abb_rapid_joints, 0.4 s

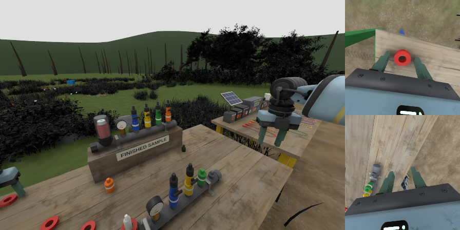R joints 145 44 -108 66 -74 98 -140, 602 -382 230, 0 -1 -100, -32 -95 1, 45. L joints 117 65 -102 48 100 -79 17, 521 658 16, 2 -1 -100, 57 -82 2, 65. Torso joints 376. Base. Camera 218 0 496, 93 0 -37, 0 -100 0
T_ROB_R: MoveAbsJ [144.6,43.7,-107.8,66.5,-74.0,97.8,-140.3], vmax, fine, tool0;
T_ROB_R: g_MoveTo 45.1;
T_ROB_L: MoveAbsJ [117.3,64.8,-101.6,47.7,99.5,-78.9,16.9], vmax, fine, tool0;
T_ROB_L: g_MoveTo 65.4;
Set_torso [375.9];
Set_base [0.0,0.0,0.0];

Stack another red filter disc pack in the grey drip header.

T_ROB_L: g_MoveTo 3.1;
Set_base [-0.1,0.1,0.0];
